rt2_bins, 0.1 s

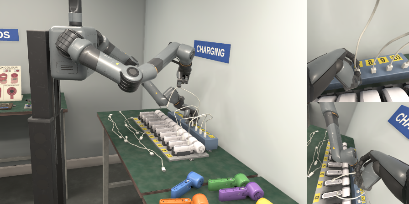R 583 65 320, -9 -1 -100, 20 98 -3, 0, tips 18 38 108, 24 50 109, 6 45 64, -14 42 56. L 686 152 84, 21 -35 -91, -83 -55 2, 0, tips 17 -35 107, 24 -53 109, 6 -45 64, -14 -42 57. Base. Camera 439 -1431 627, 1 97 -25, 100 1 5

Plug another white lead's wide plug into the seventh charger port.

0 128 128 128 128 128 128 255 128 128 128 128 128 128 128 128 128 128 128 128 128 128 127 128 128 128 255 128 128 128 128 128 128 128 128 128 128 128 128 128 128 128
